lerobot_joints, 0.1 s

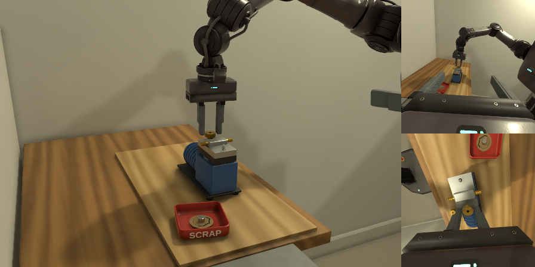R joints 122 34 -134 80 -70 29 -127, 569 -280 153, 0 0 -100, 98 -19 0, 31. L joints 56 61 -37 90 -65 58 -130, 513 173 334, -3 -99 -10, -100 2 7, 110. Torso joints 730. Base. Camera 963 470 434, -42 -85 -33, -90 44 1
{"right_j1.pos": 121.8, "right_j2.pos": 34.1, "right_j3.pos": -133.9, "right_j4.pos": 80.5, "right_j5.pos": -69.8, "right_j6.pos": 29.3, "right_j7.pos": -127.3, "right_grip.pos": 29, "left_j1.pos": 56.2, "left_j2.pos": 60.7, "left_j3.pos": -37.0, "left_j4.pos": 89.8, "left_j5.pos": -64.6, "left_j6.pos": 58.5, "left_j7.pos": -130.1, "left_grip.pos": 100, "t1.pos": 730.4, "forward.pos": 0.0, "left.pos": 0.0, "turn_left.pos": 0.0}

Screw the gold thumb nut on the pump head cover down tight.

{"right_j1.pos": 122.2, "right_j2.pos": 33.9, "right_j3.pos": -134.6, "right_j4.pos": 80.7, "right_j5.pos": -69.2, "right_j6.pos": 29.6, "right_j7.pos": -138.5, "right_grip.pos": 18, "left_j1.pos": 56.2, "left_j2.pos": 60.7, "left_j3.pos": -37.0, "left_j4.pos": 89.8, "left_j5.pos": -64.6, "left_j6.pos": 58.5, "left_j7.pos": -130.0, "left_grip.pos": 100, "t1.pos": 730.2, "forward.pos": 0.1, "left.pos": -0.1, "turn_left.pos": 0.0}
